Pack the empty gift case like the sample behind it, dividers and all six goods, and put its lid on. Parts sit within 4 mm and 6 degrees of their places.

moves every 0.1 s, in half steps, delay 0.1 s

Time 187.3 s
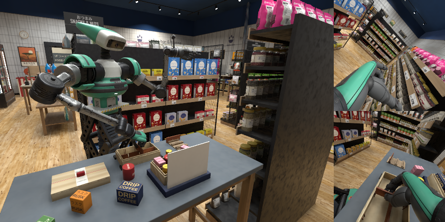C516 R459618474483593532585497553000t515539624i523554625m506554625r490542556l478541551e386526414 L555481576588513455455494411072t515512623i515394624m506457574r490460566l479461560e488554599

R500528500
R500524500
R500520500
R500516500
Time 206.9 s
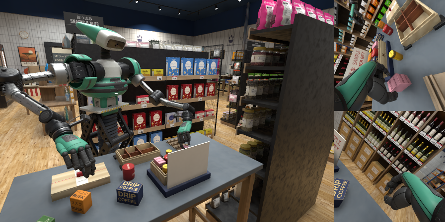C516 R438586365527594479574466442012t515534624i524560625m507560625r490540566l479539560e337520425 L529615476526594480561500580032t515486625i515421626m506457574r490460566l479460560e481561567

L500504500
hold
Lt500495500i500505500
hold
Lt500495500i500505500
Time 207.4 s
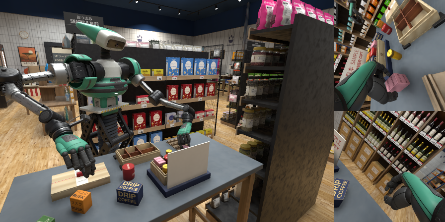C516 R438585365527594479574466442012t515534624i524560625m507560625r490540566l479539560e337520425 L529616476526594480561500580028t515483625i515423626m506457574r490460566l479460560e481561566

Lt500495500i500506500
Lt500496500i500506500
Lt500495500i500506500
Lt500495500i500501500
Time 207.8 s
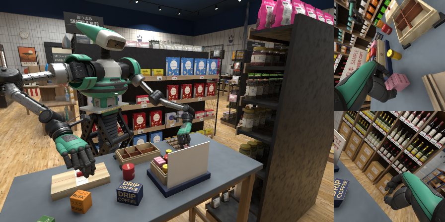C516 R438586365527594479574466442012t515534624i524560625m507560625r490540566l479539560e337520425 L529616476526594480561500580020t515478625i515429626m506457574r490460566l479460560e481561566

Lt500495499i500506499
Lt501487497i502515496m500500498r500500498l500500498
Lt502480494i503523493m500500497r500500497
Lt502478493i503524492m500500497r500500497l501500497
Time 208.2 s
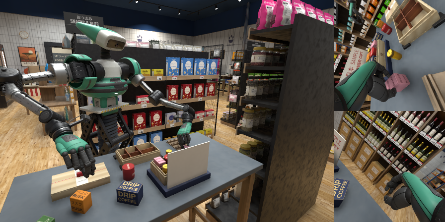C516 R438586365527594479574466442012t515534624i524560625m507560625r490540566l479539560e337520425 L529616476526594480561500580017t515476624i516431625m506457572r490460564l479460558e481561566

Lt502477493i503524492m500500497r500500497
Lm500500497r500500497l501500498
Lm500500497r500500497l500500498
Lm500500497r500500497l500500498
